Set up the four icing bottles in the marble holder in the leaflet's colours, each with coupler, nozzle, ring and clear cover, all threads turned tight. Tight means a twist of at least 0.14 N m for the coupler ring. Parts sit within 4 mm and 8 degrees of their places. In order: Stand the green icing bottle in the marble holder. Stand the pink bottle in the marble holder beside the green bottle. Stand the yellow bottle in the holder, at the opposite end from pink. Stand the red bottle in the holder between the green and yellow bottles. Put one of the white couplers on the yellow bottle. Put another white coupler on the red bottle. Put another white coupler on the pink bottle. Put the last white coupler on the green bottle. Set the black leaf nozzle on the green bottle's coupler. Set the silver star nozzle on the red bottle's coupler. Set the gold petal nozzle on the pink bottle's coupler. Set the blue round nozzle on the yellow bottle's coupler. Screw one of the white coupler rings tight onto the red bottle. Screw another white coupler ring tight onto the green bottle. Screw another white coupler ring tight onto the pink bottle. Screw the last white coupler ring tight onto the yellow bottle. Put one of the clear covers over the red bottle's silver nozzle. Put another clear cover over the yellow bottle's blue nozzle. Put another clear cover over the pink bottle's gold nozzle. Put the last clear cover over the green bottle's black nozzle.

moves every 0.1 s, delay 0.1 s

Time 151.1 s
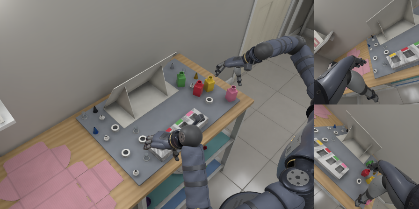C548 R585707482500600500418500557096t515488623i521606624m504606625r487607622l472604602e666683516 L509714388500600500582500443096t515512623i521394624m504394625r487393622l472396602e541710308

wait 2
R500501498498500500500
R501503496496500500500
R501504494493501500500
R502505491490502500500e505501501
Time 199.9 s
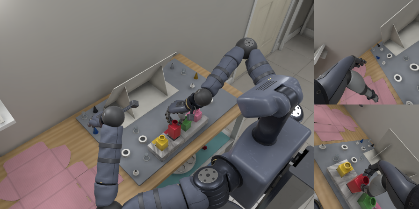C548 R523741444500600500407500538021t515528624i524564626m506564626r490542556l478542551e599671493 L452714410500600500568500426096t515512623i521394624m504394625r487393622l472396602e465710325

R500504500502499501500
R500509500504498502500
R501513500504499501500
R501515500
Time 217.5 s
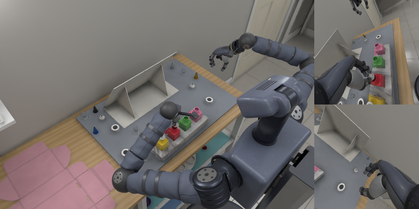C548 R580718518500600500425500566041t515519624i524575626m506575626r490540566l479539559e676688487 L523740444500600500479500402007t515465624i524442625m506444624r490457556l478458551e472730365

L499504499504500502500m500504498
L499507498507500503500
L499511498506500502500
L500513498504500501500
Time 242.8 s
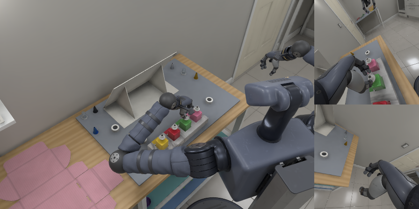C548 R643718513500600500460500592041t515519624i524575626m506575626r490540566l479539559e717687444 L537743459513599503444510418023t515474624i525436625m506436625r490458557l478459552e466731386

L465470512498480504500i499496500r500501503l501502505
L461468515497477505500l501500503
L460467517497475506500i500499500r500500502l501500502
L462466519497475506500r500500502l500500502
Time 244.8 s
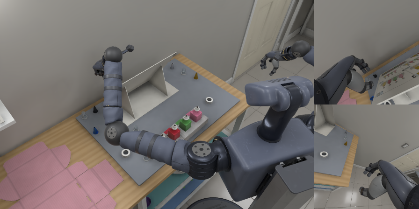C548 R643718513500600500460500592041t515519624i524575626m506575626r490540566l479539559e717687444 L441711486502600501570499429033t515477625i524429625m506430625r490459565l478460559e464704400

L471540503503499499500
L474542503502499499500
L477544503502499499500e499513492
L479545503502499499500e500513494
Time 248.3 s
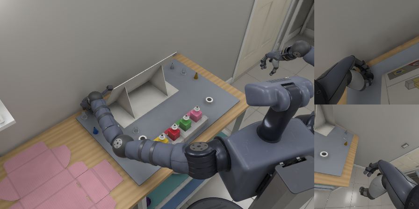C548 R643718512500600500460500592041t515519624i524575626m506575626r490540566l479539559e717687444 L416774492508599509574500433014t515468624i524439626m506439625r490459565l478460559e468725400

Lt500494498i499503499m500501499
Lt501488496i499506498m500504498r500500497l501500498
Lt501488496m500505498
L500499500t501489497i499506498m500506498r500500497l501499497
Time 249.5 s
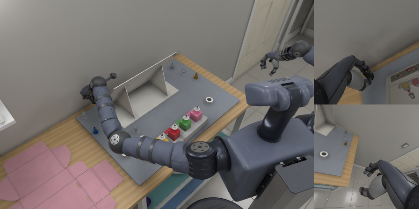C548 R643718513500600500460500592041t515519624i524575626m506575626r490540566l479539559e717687444 L419751490500600500574501433011t515466624i524440626m506440625r490459558l478459553e465717399

L513448485i499508497r500499499
L515449484
L516449483
L517450483
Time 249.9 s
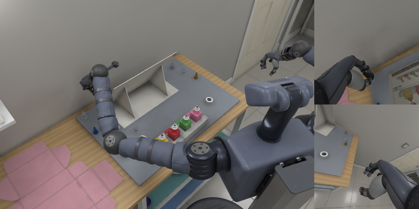C548 R643718513500600500460500592041t515519624i524575626m506575626r490540566l479539559e717687444 L425728483499600501574501433011t516466624i524440625m507440625r490458556l478458551e462710394

L521452483
L527455484
L535461486e499485501
L543468488e500488502
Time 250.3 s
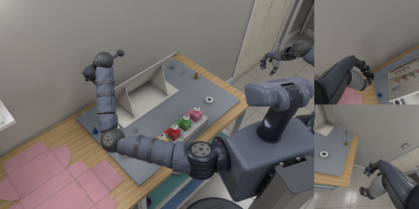C548 R643718512500600500460500592041t515519624i524575626m506575626r490540566l479539559e717687444 L435707476500600501574501433011t516466624i524440625m507440625r490458556l478458551e461704393

L549480491e502494507
L553490494e502494507
L555501498e500490502
Re500500500 L555508501e500487501
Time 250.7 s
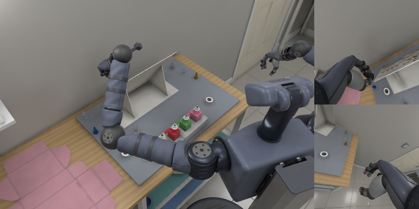C548 R643718512500600500460500592041t515519624i524575626m506575626r490540566l479539559e717687444 L455697472499600501574501433011t516466624i524440625m507440625r490458556l478458551e461700394

L555514502e502486503
L554518504499501498500e503486507
L552521506e505485511
L550525509e506484513
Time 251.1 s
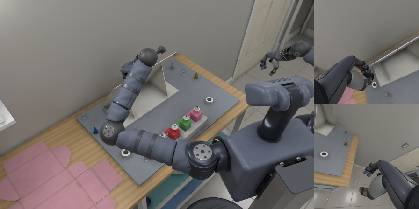C548 R643718512500600500460500592041t515519624i524575626m506575626r490540566l479539559e717687444 L481704473500600500574500433011t516466624i524440625m507440625r490458556l478458551e462693397

L544531512e508490517
L538535515
L527539518
L517541520
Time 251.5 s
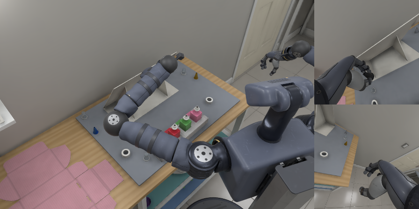C548 R643718512500600500460500592041t515519624i524575626m506575626r490540566l479539559e717687444 L498716478500600500574500433011t516466624i524440625m507440625r490458556l478458551e465691403

L507540521
L500537520
L497528515
L496517510
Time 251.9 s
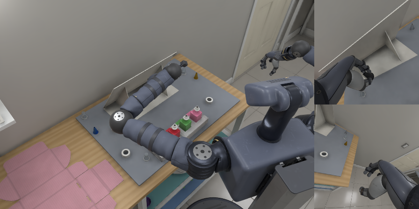C548 R643718513500600500460500592041t515519624i524575626m506575626r490540566l479539559e717687444 L502735488500600499574499433011t516466624i524440625m507440625r490458556l478458551e468700410

L497507505
hold
hold
hold
hold
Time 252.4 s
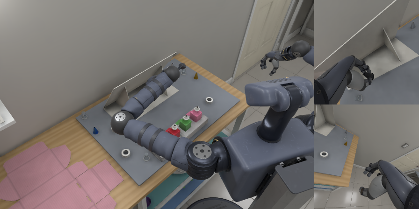C548 R643718512500600500460500592041t515519624i524575626m506575626r490540566l479539559e717687444 L501738490500600500574500433011t516466624i524440625m507440625r490458556l478458551e469701411

B500500502
B500500510
B500500521
L499500499 B500500533
R497500500 B500500543
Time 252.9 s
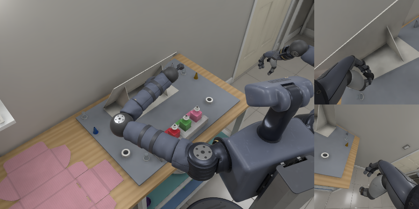C548 R639718514500600500457500590041t515519624i524575626m506575626r490540566l479539559e715687448 L498738487500600500576500435011t516466624i524440625m507440625r490458556l478458551e467701407

L498500499 B500500552
L499500499500499500500 B500500559
L499500499 B500500566
B500500571
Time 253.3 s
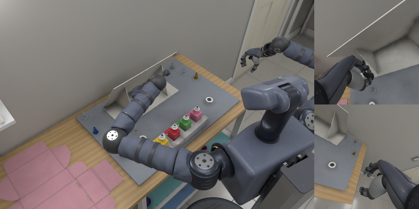C548 R616718518500600500444500583041t515519624i524575626m506575626r490540566l479539559e701687465 L481738470500600500585500448011t516466624i524440625m507440625r490458556l478458551e463701386

R499499499 B500500575
L500500499 B500500577
L500500499 B500500578
B500500578
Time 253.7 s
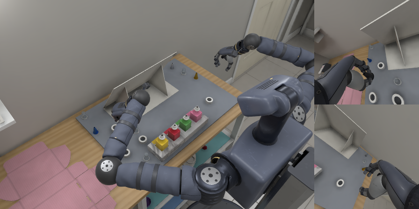C548 R577718518500600500425500566041t515519624i524575626m506575626r490540566l479539559e670687490 L459738437500600500596500471011t516466624i524440625m507440625r490458556l478458551e464701347

B500500575
B500500570
B500500564
B500500558
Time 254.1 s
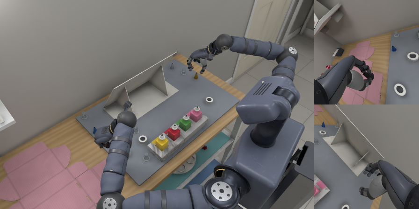C548 R548718511500600500413500550041t515519624i524575626m506575626r490540566l479539559e648687500 L448738408500600500600500491011t516466624i524440625m507440625r490458556l478458551e469701325

B500500549
R501500501 L501500501 B500500540
B500500530
B500500519
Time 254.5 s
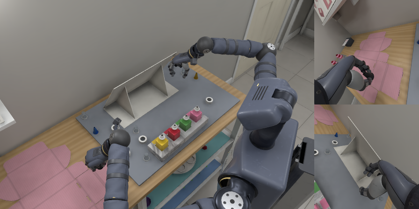C548 R525718500500600500406500534041t515519624i524575626m506575626r490540566l479539559e625687507 L444738382500600500600500507011t516466624i524440625m507440625r490458556l478458551e479701303

R501500501 L501499501 B500500508
R502500501 L501499502
Le500495499
hold
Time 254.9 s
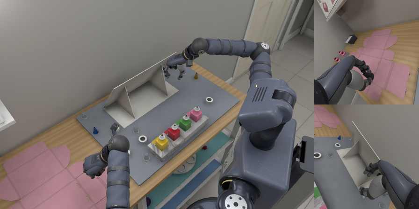C548 R523718499500600500405500532041t515519624i524575626m506575626r490540566l479539559e623686508 L444738379500600500600500510011t516466624i524440625m507440625r490458556l478458551e480700301

hold
hold
hold
hold
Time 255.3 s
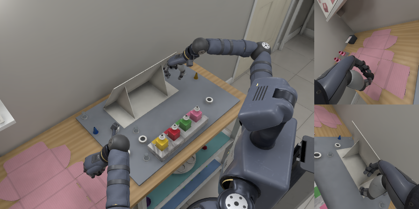C548 R523718499500600500405500532041t515519624i524575626m506575626r490540566l479539559e623686508 L443738379500600500600500510011t516466624i524440625m507440625r490458556l478458551e480700301

L505499504500502500500
L511499508500504500500
L520498516501508500500
L528497523501512499500
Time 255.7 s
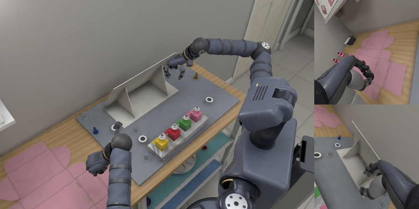C548 R523718499500600500405500532041t515519624i524575626m506575626r490540566l479539559e623686508 L448737383500600501600500503011t516466624i524440625m507440625r490458556l478458551e480700303

L535497529501515499500
L538496532501516499500e496498519
L540496534501517499500e496498522
L540496533501517499500e496498522
